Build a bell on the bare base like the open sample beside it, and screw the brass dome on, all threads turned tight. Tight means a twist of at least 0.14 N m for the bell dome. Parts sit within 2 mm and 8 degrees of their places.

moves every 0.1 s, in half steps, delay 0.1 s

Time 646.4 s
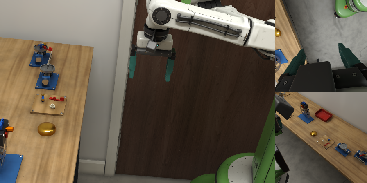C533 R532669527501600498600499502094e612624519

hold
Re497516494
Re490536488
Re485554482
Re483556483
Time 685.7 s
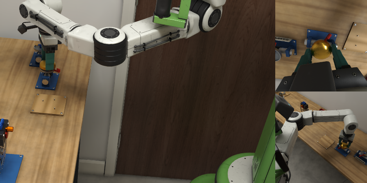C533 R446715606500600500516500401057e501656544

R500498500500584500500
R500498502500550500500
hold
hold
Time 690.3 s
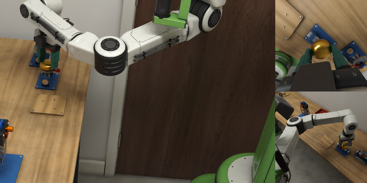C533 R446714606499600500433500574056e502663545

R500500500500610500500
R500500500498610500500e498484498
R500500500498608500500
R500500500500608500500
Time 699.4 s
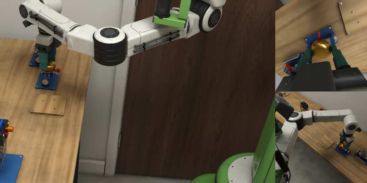C533 R446715606500600500473500404057e501656544

R502500500500466500500
R500500498500432500500
R500500498500408500500e500504500
R500500500500398500500
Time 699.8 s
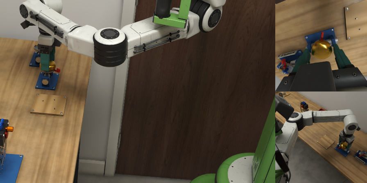C533 R446715606500600500507500400066e501657544

R500498500500394500500
R500498502500392500500
R500500500500390500500e500508502
R500500500500390500500
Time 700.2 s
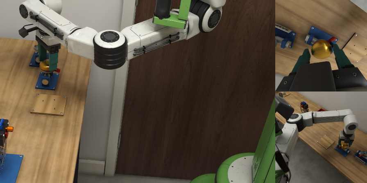C533 R446715606500600500576500435066e501659545

R500500500500390500500
R502500500500392500500e500510502
R502498500500392500500
R500498500500392500500
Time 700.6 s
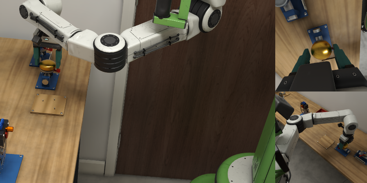C533 R447715606500600500599500511066e502662545

R500500500500392500500
R500500500500390500500e499508504
R500500502500390500500
R500500502500392500500
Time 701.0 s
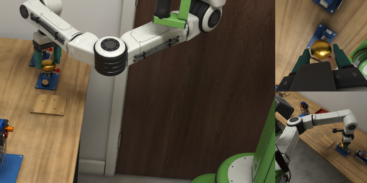C533 R446715606500600500560500580066e502665546

R502500500500392500500
R502498500500392500500e501514504
R500498500500392500500
R500498500500390500500e498494500
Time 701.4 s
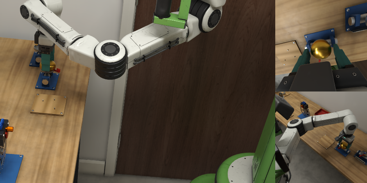C533 R447715606500600500484500599066e502669547

R500500500500390500500e498488498
R500500500500392500500
R500500500500392500500e501512504
R500498500500392500500e500494498
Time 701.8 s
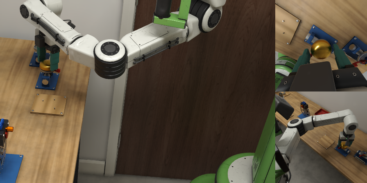C533 R446715606500600500417500556066e502669547

R500498500500402500500e500494498
R500500500500418500483
R500500500500452502500
hold
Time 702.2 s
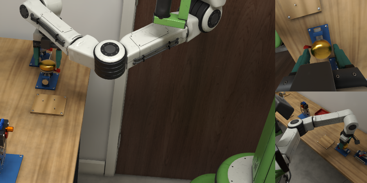C533 R446715606500600500400500498066e502669547

R502498500500498500500
R502500500500506500500
R502500500500534500500e499488496
R502500500500566498500
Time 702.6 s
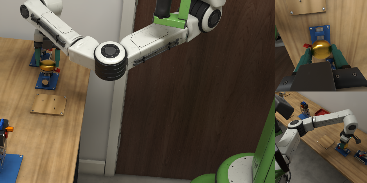C533 R446715606499600500400499492057e503670547

R500500500500590498500
R500500500500604498500e497482496
R500500500500608498500
R500500500498608500500e497480496
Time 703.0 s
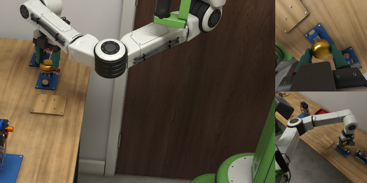C533 R446715606500600500420500560057e502665546

R500498500498608500500
R500498500498610500500
R500498500498610500500e496480499
R500498500498608500500
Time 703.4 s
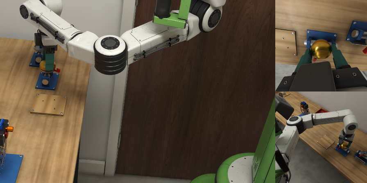C533 R446715606500600500478500597057e502663545

R500498500498608500500
R500498502498610500500e496484501
R500498502498610500500
R500498502500608500500
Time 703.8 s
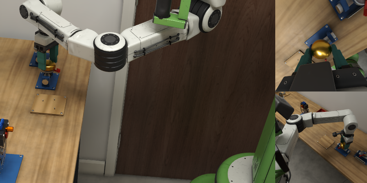C533 R446715606500600500564500577057e501659545

R500498502500608500500e500488498
R500498502500610500500
R500498502500610500500e500488498
R500498502500608500500
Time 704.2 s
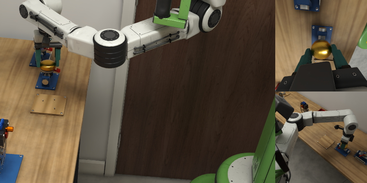C533 R446715606500600499600500507056e501657545

R500498502500608500500e500488498
R500498502500610500500
R502498502500610500500
R502498502500608500500
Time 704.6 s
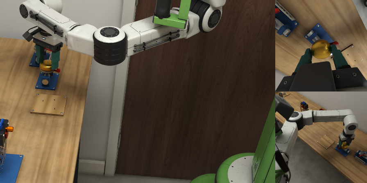C533 R446715606499600499574500432056e501655544

R502498502500608498500
R502498502500608498500
R502498502500598498500
R502498502500582500500
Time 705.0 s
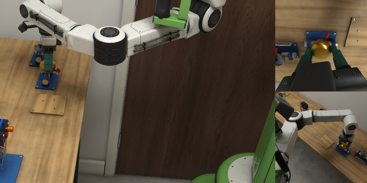C533 R446715606499600500503500400056e501655544

R502498502500550500500
hold
hold
hold
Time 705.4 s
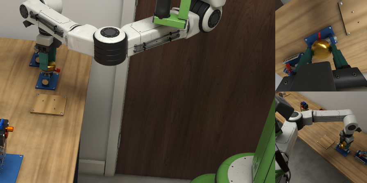C533 R446715606499600500473500404056e501655544

R500498500500500500500
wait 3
R500498502500498500510
R502498502500498500509
hold
R500498500500494500500
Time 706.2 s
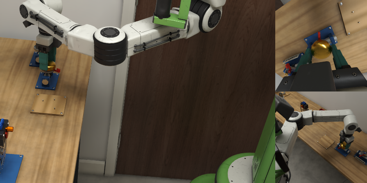C533 R447715606499600500473500404064e501656544

R500500500500466500500
R500500500500434500500
R500500500500410500500e498502502
R502500500500398500500
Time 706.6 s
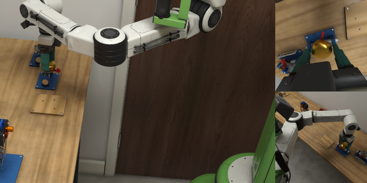C533 R446715606499600500498500400065e501657544

R502498500500392500500
R500500500500392500500
R500500500500392500500e500510502
R500500500500392500500
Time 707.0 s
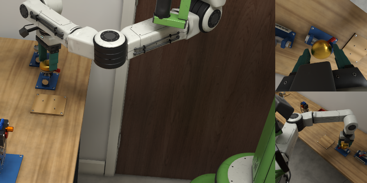C533 R446715606500600500576500435065e501659545

R500498500500390500500e502508500
R500498500500390500500
R500498500500392500500e500510502
R500500500500392500500
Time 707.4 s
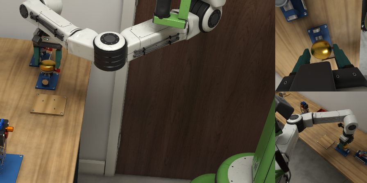C533 R446715606500600500599500511065e502661545

R500500500500392500500e502514502
R502500502500392500500
R502500500500392500500e502512502
R500500500500390500500
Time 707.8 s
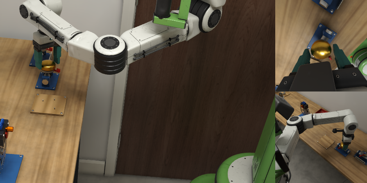C533 R447715606500600500569500573065e502664546

R500498500500390500500
R500500502500392500500e501516504
R500500500500392500500
R500498500500392500500e501512504
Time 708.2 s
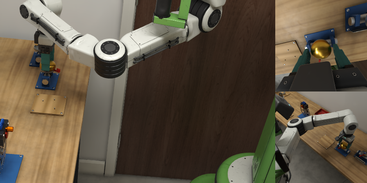C533 R446715606500600500494500600065e502667546

R500498500500392500500e500494498
R500500500500392500500e500492498
R500500500500390500500
R502498500500392500500e502510502
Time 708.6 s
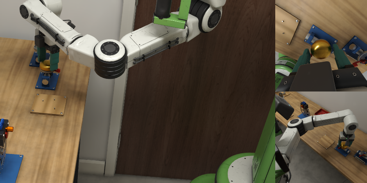C533 R446715606500600500418500557065e502669547

R502500500500402500500e499490496
R500500500500418500484
R500500500500452500500
hold
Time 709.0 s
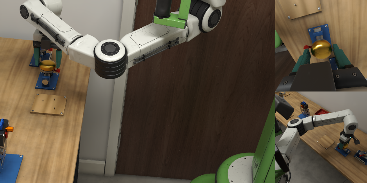C533 R447715606500600500400500498065e502668547

R500498500
R502498500500506500500
R502498500500536500500e499488496
R502498500500568500492
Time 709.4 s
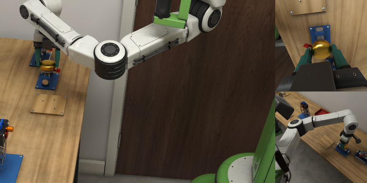C533 R446715606500600500400500496057e502668546

R500498500498592500500e497482496
R500498500498606500500
R500498500500612500500e499480494
R500498500500612500500
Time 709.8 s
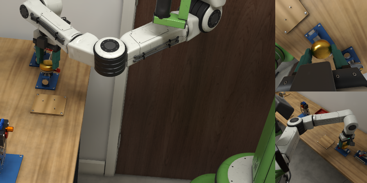C533 R446715606500600500421500561057e502664546

R500498500500612500500e499484496
R500498500500612500500
R500498500500612500500e498484498
R500498502500612500500
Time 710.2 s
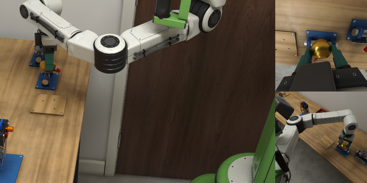C533 R447715606500600500492500600057e502661545

R500498502500612500500e498484498
R500498502500612500500
R500498502500612500500
R500498502500612500500e500488498
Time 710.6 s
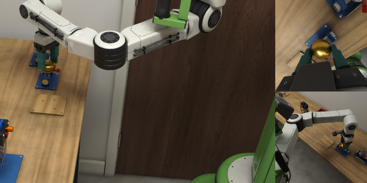C533 R447715606500600500569500573057e501659545

R500498502500612500500
R500498502500612500500e500488498
R500498502500612500500
R500498502500612500500e498488500
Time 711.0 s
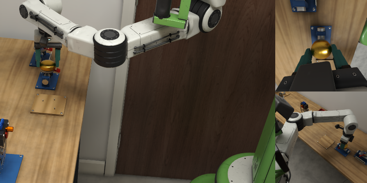C533 R446715606500600499600500498057e501656544

R500498502500612500500e500500500
R502498502500610500500
R502498502500600500500
R502498502500590498500
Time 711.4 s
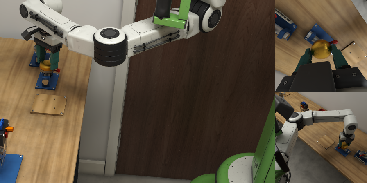C533 R446715606499600499567500426057e501656544

R502498502500580498500
R502498502500572498500
R502498502500566498500
R502498502500560500500
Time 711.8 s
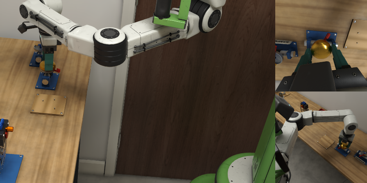C533 R446715606499600500522500402057e501656544

R502498502500550500500
R502498502500540500500
R500498502500530500500
R500498502500522500500
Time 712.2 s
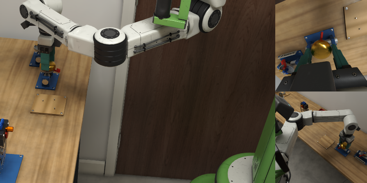C533 R447715606500600500483500401058e501656544

R500498502500514500500
hold
R500498502500504500500
hold
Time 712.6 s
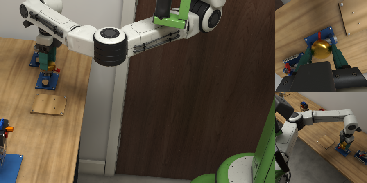C533 R446715606500600499475499403057e501656544

R500498502500502500500
hold
R500498502502502500500
hold
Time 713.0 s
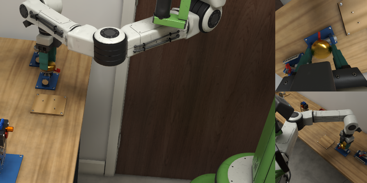C533 R446715606500600499473499404056e501656544

hold
R500498502500508500500
R500498502500514500500
R500500502500516500500
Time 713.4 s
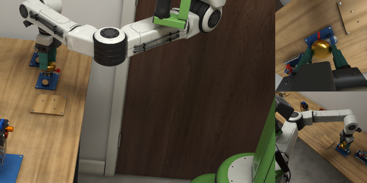C533 R446715606500600499470499405057e501656544

R500500502500516500500
R502500502500514500500
R502500502502512500500
hold
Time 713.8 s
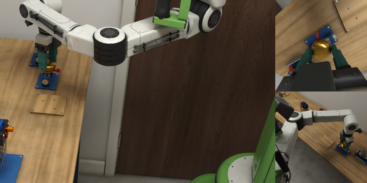C533 R446715606500600500461499408057e501656544

hold
R500500502500502500518
hold
hold
hold
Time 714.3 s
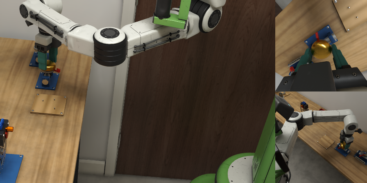C533 R446715606500600500460500408063e501656545

hold
hold
R500496500
R500484500
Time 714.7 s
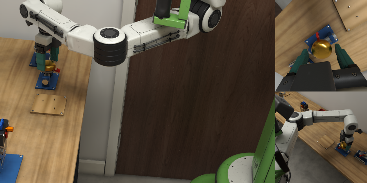C533 R446715606500600500460500408075e501656544

R502468500e502496498
R508454499501500504500e505496493
R514446499500500510500e513498483
R526450499500500522500e527510471
